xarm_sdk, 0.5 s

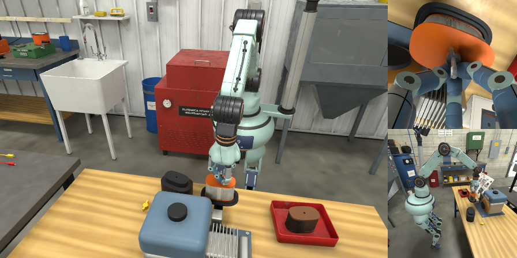R 537 3 198, 0 0 -100, 2 100 0, 1, tips 0 -6 147, 9 7 147, -6 6 146. Base. Camera 1132 89 740, -82 -26 -51, -30 95 1
arm.set_servo_cartesian([536.6, 2.5, 198.0, 179.9, -0.3, 179.0])
arm.set_gripper_position(7)
arm.move_thumb(0.0, -5.8, 146.6)
arm.move_index(8.8, 7.2, 147.2)
arm.move_middle(-5.7, 6.3, 146.0)
base.move(0.0, 0.0, 0.0)

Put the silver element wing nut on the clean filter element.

arm.set_servo_cartesian([530.1, -0.7, 199.0, 179.9, -0.3, 179.0])
arm.set_gripper_position(327)
arm.move_thumb(0.0, -38.6, 144.2)
arm.move_index(31.4, 18.2, 146.1)
arm.move_middle(-28.7, 16.9, 146.0)
